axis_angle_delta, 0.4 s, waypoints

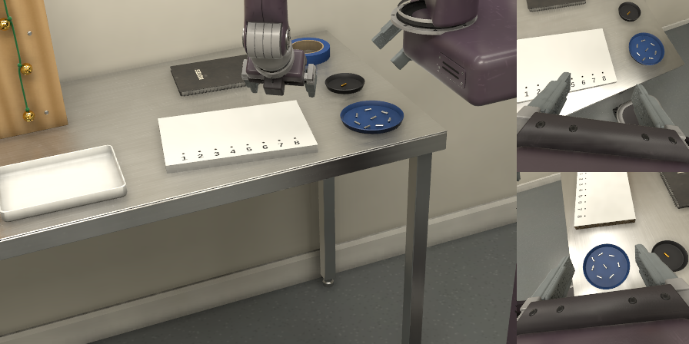R 405 80 150, 9 77 -64, 99 -10 1, 94. L 297 351 179, 61 -33 -72, -52 -85 -4, 94. Camera -1006 836 855, 81 -27 -52, -34 -94 -6

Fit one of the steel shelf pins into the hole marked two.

right position: -0.3 0.0 -3.8; rotation: -0.29 0.13 0.95 7.5
left position: 3.1 -2.7 -1.7; rotation: 0.05 0.09 -1.00 17.4
